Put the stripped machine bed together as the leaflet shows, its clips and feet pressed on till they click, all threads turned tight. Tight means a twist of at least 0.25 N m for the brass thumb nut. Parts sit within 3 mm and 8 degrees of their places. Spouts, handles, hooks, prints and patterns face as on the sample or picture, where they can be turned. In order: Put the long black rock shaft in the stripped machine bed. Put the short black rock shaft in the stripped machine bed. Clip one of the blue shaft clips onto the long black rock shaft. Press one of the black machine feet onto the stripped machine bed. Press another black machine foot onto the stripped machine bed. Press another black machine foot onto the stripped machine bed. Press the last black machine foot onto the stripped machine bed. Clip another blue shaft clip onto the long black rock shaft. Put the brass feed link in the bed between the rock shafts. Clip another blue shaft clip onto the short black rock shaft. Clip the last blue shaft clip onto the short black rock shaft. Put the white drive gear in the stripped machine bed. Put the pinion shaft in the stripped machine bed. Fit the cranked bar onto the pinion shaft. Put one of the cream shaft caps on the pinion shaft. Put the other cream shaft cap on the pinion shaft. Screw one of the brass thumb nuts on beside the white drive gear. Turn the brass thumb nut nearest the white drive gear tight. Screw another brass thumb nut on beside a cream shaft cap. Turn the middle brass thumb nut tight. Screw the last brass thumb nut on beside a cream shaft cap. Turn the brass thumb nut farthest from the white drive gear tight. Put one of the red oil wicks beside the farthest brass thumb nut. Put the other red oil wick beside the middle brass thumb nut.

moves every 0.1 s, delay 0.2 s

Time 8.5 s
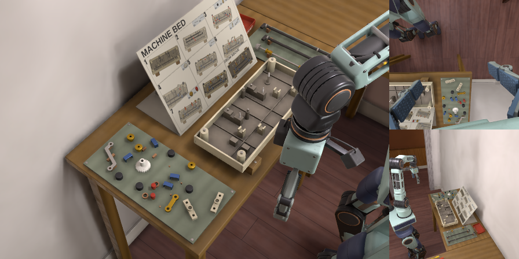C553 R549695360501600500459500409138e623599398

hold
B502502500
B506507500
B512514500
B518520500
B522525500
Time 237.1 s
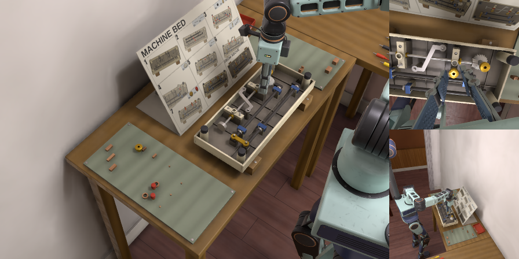C553 R554751480500600500526500597030e639665465

R499500500
R499500500500501500470
R500500500
R500500499500500500500
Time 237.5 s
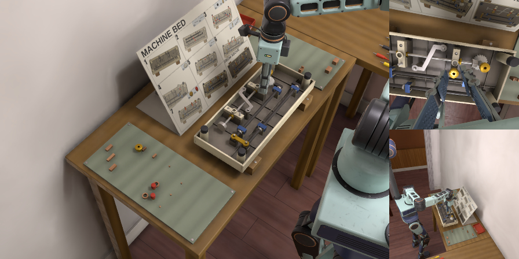C553 R554750480500600500526500597030e639664465

hold
hold
hold
R500500500500504500500
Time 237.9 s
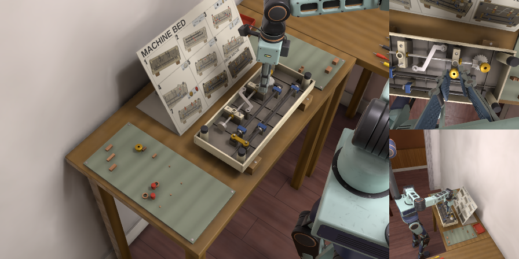C553 R554750480500600500526500597020e638664465

R500500500500523500500e498497500
R500500500500544500500
R500500500500553500500e497488498
R500500500500555500500
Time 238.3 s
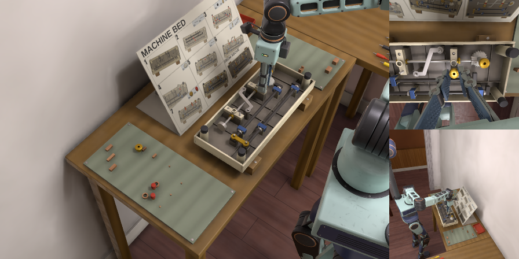C553 R554750480500600500557500582020e638662464

R500500500500555500500e495489498
R500500500500554500500
R501500500500555500500e495487497
R501500500500555500500
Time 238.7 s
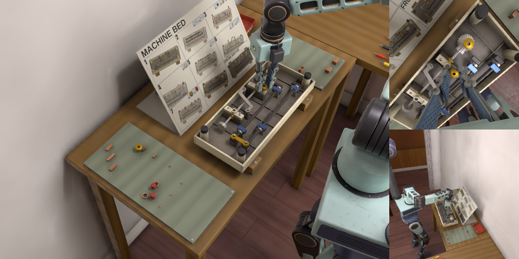C553 R554750480500600499597500523020e637658464

R500500500500555499500e494486497
R500500500500555499500
R501500500500555499500e493485496
R501500500500555499500
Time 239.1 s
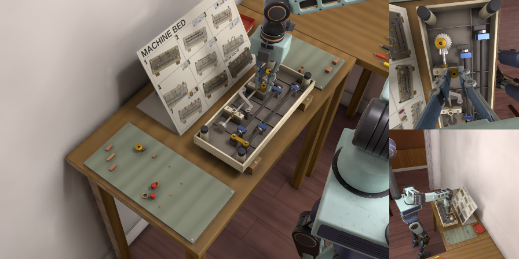C553 R554751480500600499583500444020e635652462

R501500500500555499500e491484495
R501500500500556499500
R501499500500555499500e489483495
R500499500500555499500
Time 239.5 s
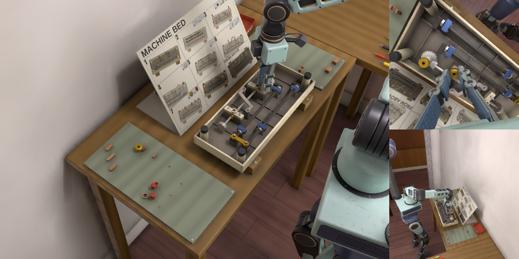C553 R554751480500600499513499401020e631645460

R501499500500555499500e487482493
R500499500500555500500
R500499500500555500500e486483492
R500499500500554500500
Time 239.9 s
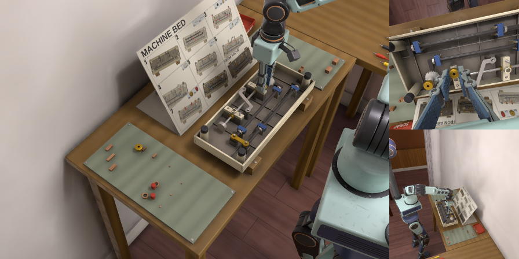C553 R554751480500600499428499431020e625635456

R500499500500555499500e484483492
R500499500500555499500
R500499500500556500500e482484491
R500499500500554499500
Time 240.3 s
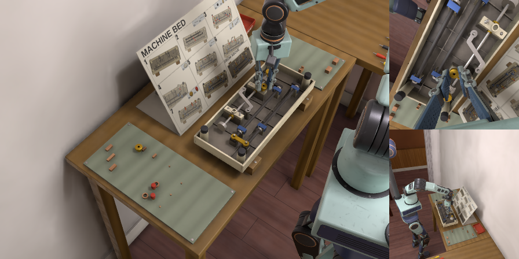C553 R554751480500600499400500508020e618628452

R500499500500554499500e481486490
R500499500500555499500
R500499500500556499500e481487490
R500499500500555499500
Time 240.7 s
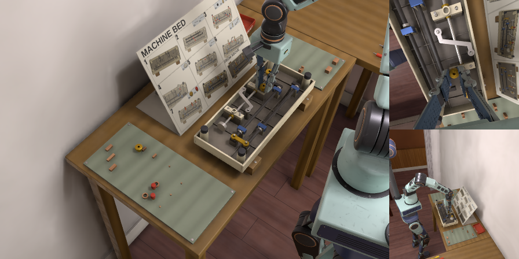C553 R554751480500600499431500572020e612623449

R500498500500554499500e482489491
R500498500500550499500
R500498500500532500500
hold
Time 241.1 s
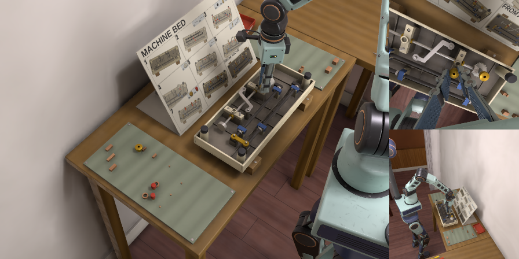C553 R554751480500600499506501600020e604618445

hold
hold
R500498500500500500500
R500498500500500500510
hold
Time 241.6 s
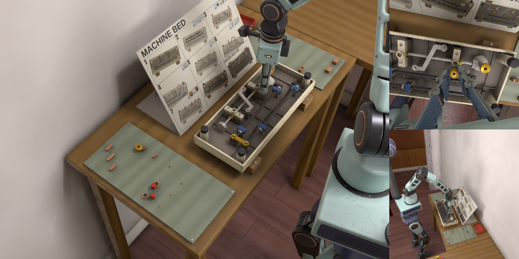C553 R554751480500600499525501597020e601616443

hold
hold
R500501500500496500500
R500501500500477500500
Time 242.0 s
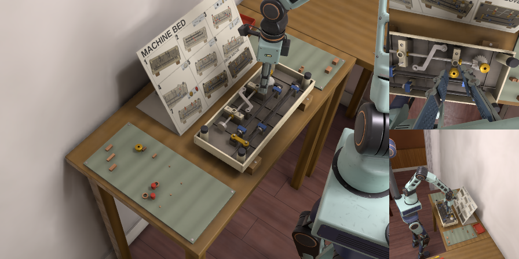C553 R554750480500600499525501597030e601616443

R500500500500456500500
R501500500500447500500e517509509
R500501500500445500500
R500501500500445500500e519513510
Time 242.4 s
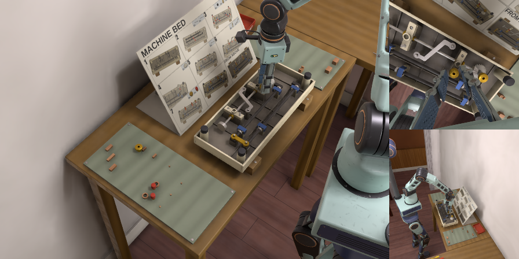C553 R554750480500600500480500598030e604617444

R500500500500445500500
R501500500500445500500e520514510
R500500500499446500500
R500500500499445500500e518517511
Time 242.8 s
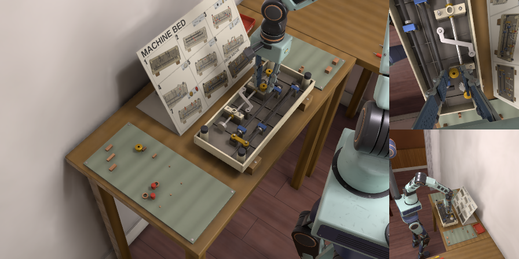C553 R554750480500600500409500542030e614624450

R500500500500445500500e518518510
R500500499500445500500
R500501500500446500500e515517509
R500501500500444500500e516519510
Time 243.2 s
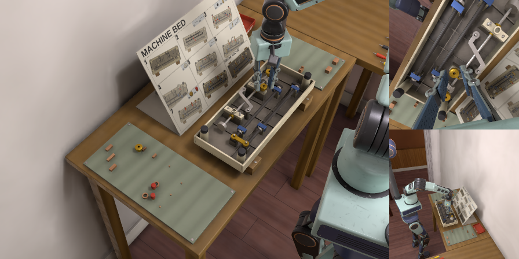C553 R554750480500600499404500471030e620629453

R500500500500445500500
R500500500500446500500e512518508
R500500500500445500500
R500501500500445500500e511519507
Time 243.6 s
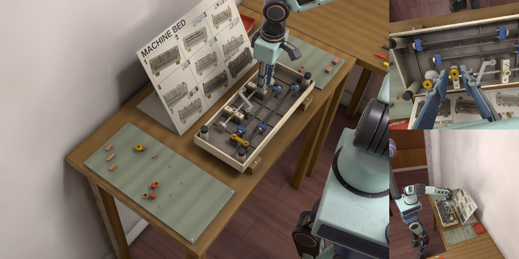C553 R554750479500600499468499405030e628639458

R500501500500445500500
R500500500500446500500e509518506
R500500500500444500500
R500500500500444500500e507517505
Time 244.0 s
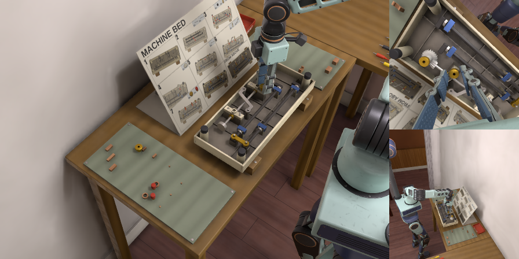C553 R554751480500600499539500408030e631645460

R500500500500445500500
R500500500500446500500e505515504
R500501500500445500500
R500500500500445500500e505515504
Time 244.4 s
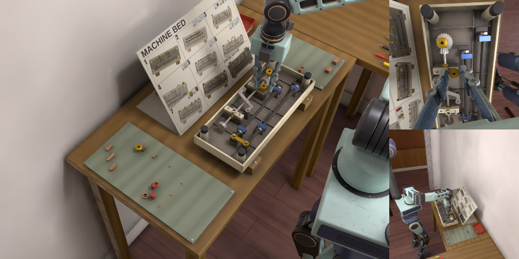C553 R554750480500600499597500478030e635654462

R500500500500445500500
R500500499500445500500e504514503
R500500500500445500500
R500501500500446500500e502513503
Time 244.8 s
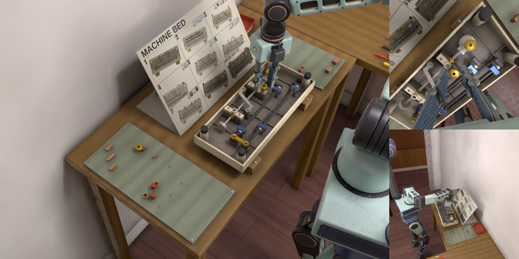C553 R554750480500600500582500558030e637660464

R500500500500449500500
R501500500500469500500
R500500500500488500500
hold
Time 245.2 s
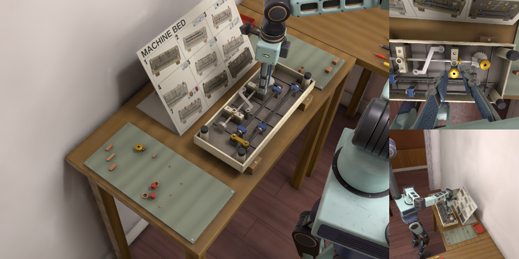C553 R554750480500600500527500596030e638663465

hold
R500500500500501500470
hold
hold
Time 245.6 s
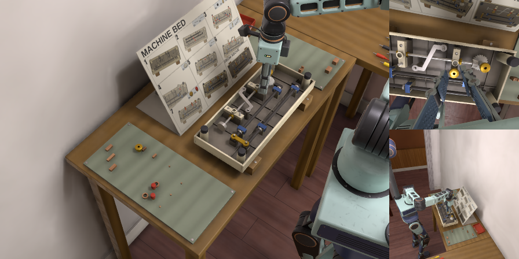C553 R554750480500600500526500597028e638663465

hold
hold
hold
R500500500500504500500e499503501
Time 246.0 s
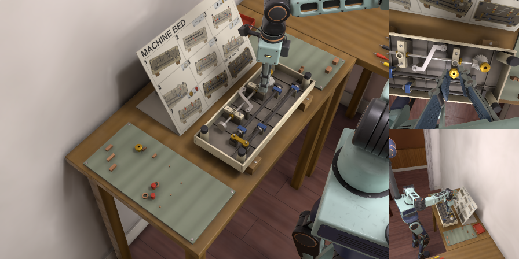C553 R554750480500600500526500597020e638663465

R500500500500523500500e499499500
R500500500500544500500
R500500500500553500500e496489498
R500500500500555500500
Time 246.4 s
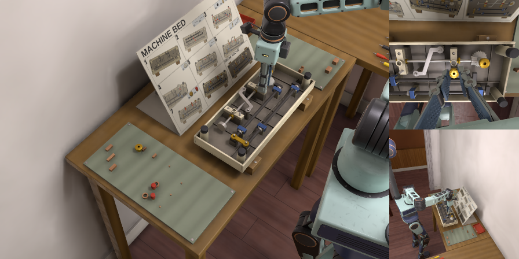C553 R554751480500600500557500582020e638662464

R500500500500556500500e497487497
R500500500500555500500
R500500500500555500500e495487497
R500500500500554500500e496488497
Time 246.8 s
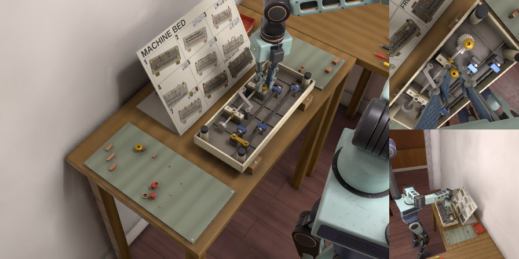C553 R554751480500600499597500523020e637658463

R501500500500554500500e493488497
R501499500500555499500
R501499500500555499500e492484496
R501499500500555499500
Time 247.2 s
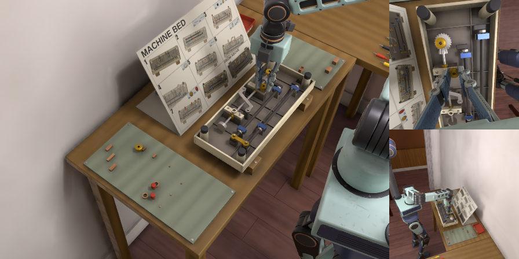C553 R554751480500600499582500443020e635652462

R501499500500555499500e491484495
R501499500500555499500
R501499500500555499500e489483494
R501499500500554499500
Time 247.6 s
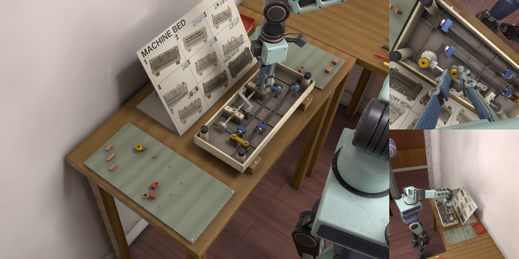C553 R554751480500600499503499400020e630643459

R501499500500555499500e487482493
R501499500500555499500
R501499500500556499500e486482492
R501499500500555499500
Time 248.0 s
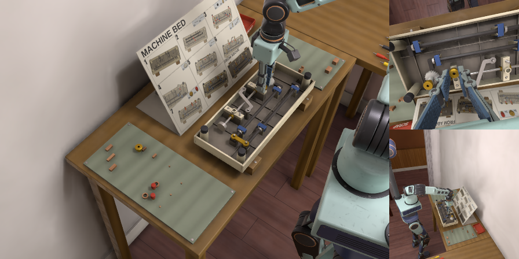C553 R554751480500600499428499431020e625635456

R501499500500555499500e484482491
R500499500500555499500
R500499500500555499500e482483491
R500498500500555499500
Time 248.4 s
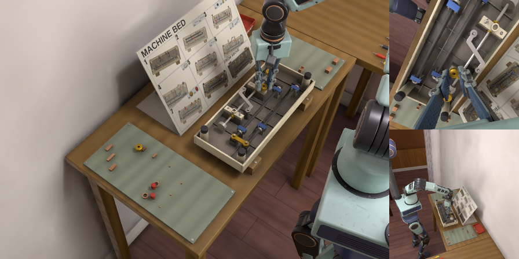C553 R554751480500600499400500507020e618628452

R500498500500555499500e481485490
R500498500500555499500
R500498500500555499500e481487490
R500498500500555499500
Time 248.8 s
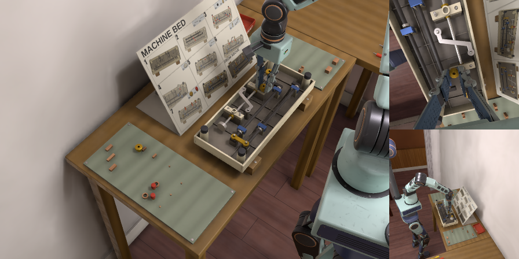C553 R554751480500600499438500578020e610621448

R499498500500555499500e481490490
R499498500500551499500
R499498500500534500500
R500498500501513500500
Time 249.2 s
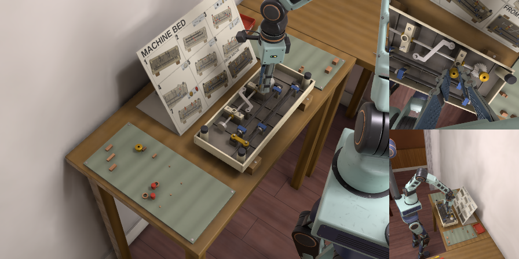C553 R554751480500600499513501599020e602617444

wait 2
R501498500500501500500
hold
R500498500500501500510
hold
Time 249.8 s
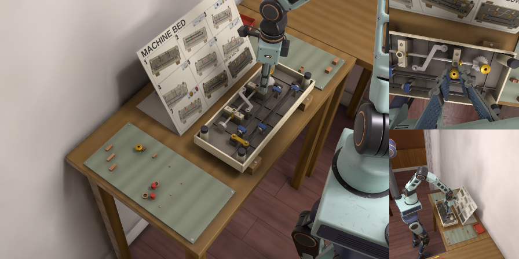C553 R554751480500600499524501597020e601616443

hold
hold
R500501500500491500500
R501501500500476500500
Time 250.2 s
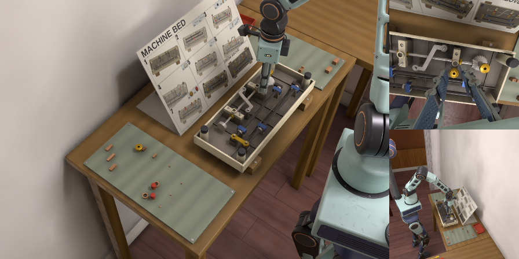C553 R554750480500600500525500597030e601616443

R501501499500465500500
R500501500500462500500
R500501500499462500500e514508509
R500500500499462500500
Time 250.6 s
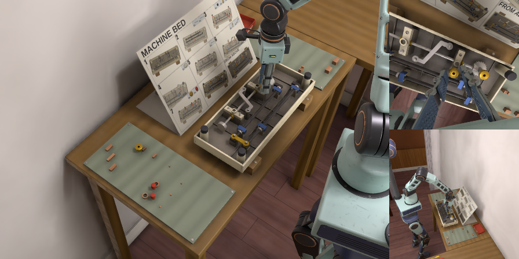C553 R554751480500600500493500600030e603617444

R500500500500470500500e512507506
R499500500500486500500
R500500500500497500500
hold
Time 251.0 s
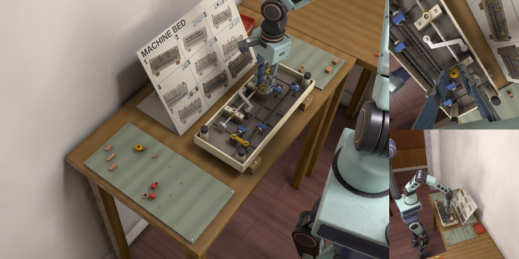C553 R554751480500600499443501582030e608620447

hold
R500500499500500500469
hold
R500500500
